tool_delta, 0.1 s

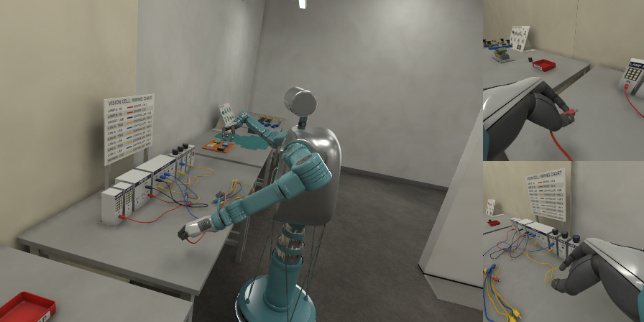R -22 462 1825, 8 75 -66, -99 0 -12, 11, tips 15 28 124, 15 66 125, 6 43 74. L -120 593 884, -48 74 47, 70 0 71, 1, tips 17 -35 124, 16 -57 124, 6 -46 62. Base. Camera 694, 5 31 95, 99 -14 0

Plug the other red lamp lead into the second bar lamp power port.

R500500500500500500501t500501500i500500500m500500500 L511500510502500498499t501487495i503513495m500500500 B500500500
